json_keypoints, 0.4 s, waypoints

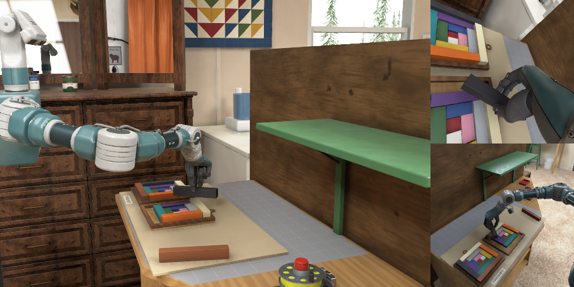R 592 -93 93, 1 0 -100, 58 81 1, 20, tips 15 30 124, 24 65 125, 6 66 125, -10 43 56, -22 42 51. Base. Camera 198 -1480 517, 31 93 -19, 95 -32 -1
{"arm": {"points": [590.1, -93.3, 213.5, 579.8, -109.5, 93.3, 603.3, -76.7, 93.6], "thumb": [15.2, 30.1, 124.2], "index": [23.6, 65.4, 125.1], "middle": [6.3, 65.5, 124.8], "ring": [-10.3, 43.1, 55.6], "little": [-21.9, 41.9, 50.9]}, "base": [0.0, 0.0, 0.000]}

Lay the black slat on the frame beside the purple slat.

{"arm": {"points": [538.9, -49.0, 209.1, 538.4, -60.9, 88.9, 541.8, -35.4, 89.2], "thumb": [16.2, 42.6, 120.7], "index": [22.6, 58.1, 123.0], "middle": [5.9, 59.2, 122.5], "ring": [-10.6, 42.8, 55.8], "little": [-21.4, 41.5, 51.3]}}
